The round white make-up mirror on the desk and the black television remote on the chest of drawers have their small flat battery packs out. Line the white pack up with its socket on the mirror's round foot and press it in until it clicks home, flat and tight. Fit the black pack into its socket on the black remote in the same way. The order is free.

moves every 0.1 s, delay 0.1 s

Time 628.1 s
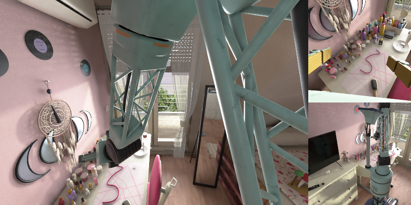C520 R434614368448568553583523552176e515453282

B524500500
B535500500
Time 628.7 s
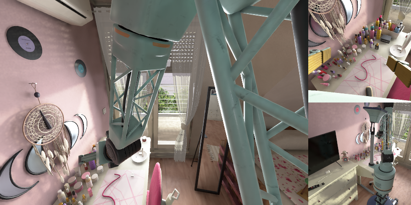C520 R434614368449568553583523552176e515453279

B560500500
B558501500
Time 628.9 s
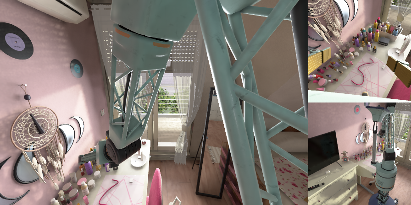C520 R434614368448568553583523552176e515453279

B554501500
B547500500
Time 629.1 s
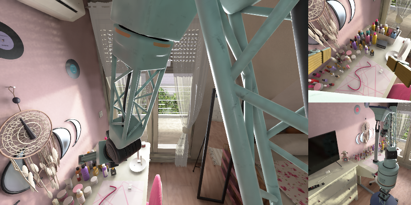C520 R434614368448568552582523552176e516453279

B538500499
B528500499
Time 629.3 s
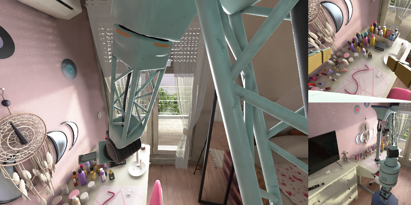C520 R434614368448568552582523552176e515453280

B517500500
hold
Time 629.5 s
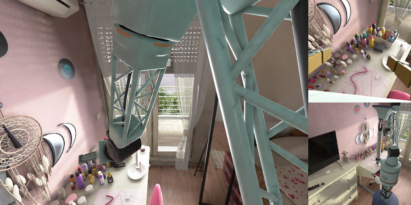C520 R434614368448568552582523552176e516453281

hold
hold
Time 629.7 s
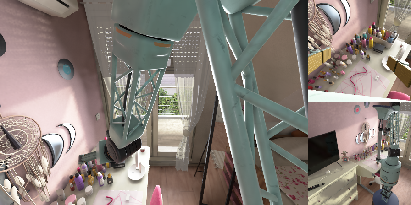C520 R434614368448568552582523552176e516453283

hold
hold
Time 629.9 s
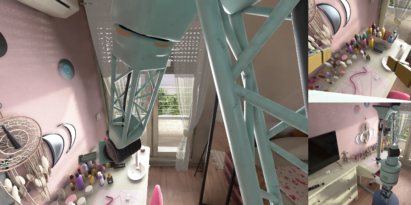C520 R434614368448568552582523552176e515453282

hold
R502513501496501499460
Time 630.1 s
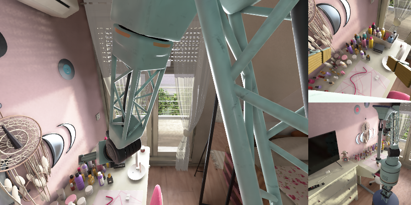C520 R434614368448568553583523552176e515453283

R504527503491503499460
R506538505486504498460
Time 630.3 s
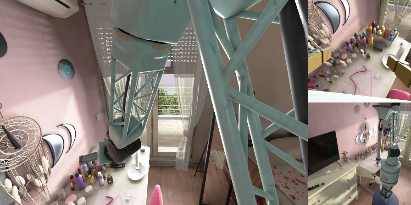C520 R435618368450570550583524550174e515454284

R507541504484505496460
R508540503485505494460
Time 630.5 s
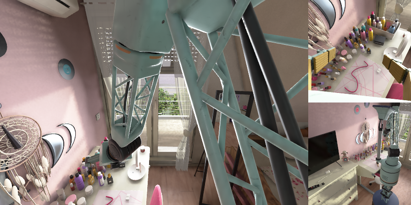C520 R436627369452576544585528544147e512456290

R506537503486506493460
R506531503489506493460
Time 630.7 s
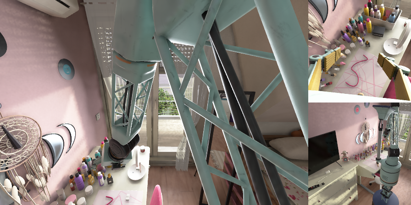C520 R438635370457583537588529537118e509459296

R506527503492505492460
R504524502494505492460
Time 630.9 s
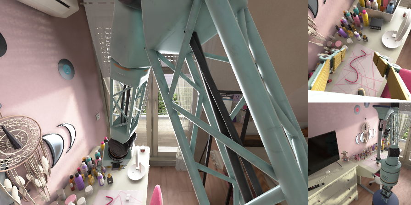C520 R439642371463587532591527531090e505463301

R503516503497504494473
R502509502498502496500
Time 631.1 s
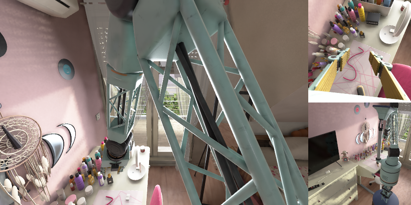C520 R440647371469590530594523527061e501465304

R501504501499501498500
R500505500499501498500
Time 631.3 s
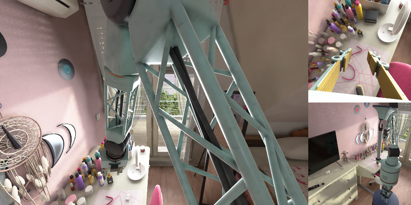C520 R440649372472591529594521526056e499467305

R501506499499501498500
R501506499499501498500
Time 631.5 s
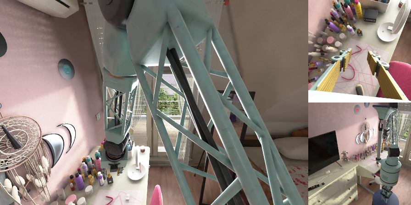C520 R440650371473592529595520525056e499467306

R501505500499501497500
R501505502500501497500
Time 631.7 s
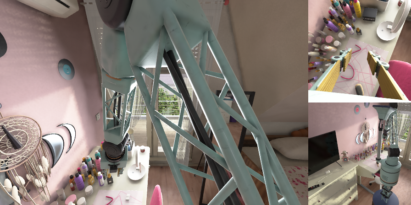C520 R440651371475593528595519524056e497468306

R501505503500502498500
R501505502500502498500
